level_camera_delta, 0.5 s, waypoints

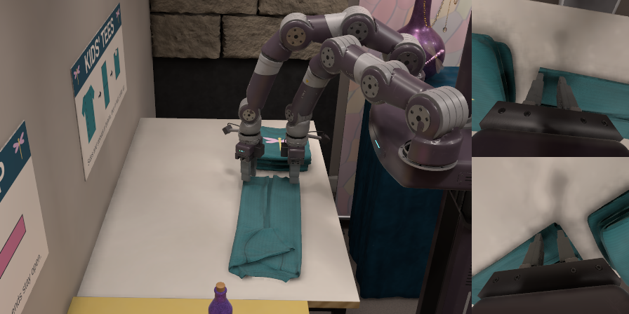R 56 937 1560, 1 100 0, 48 0 88, 29. L 198 935 1548, 0 100 2, -6 2 -100, 29. Base. Camera 967, 1 49 87, 100 -2 0

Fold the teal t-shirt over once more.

R501514500500500500500 L499515499498500500500 B500500500
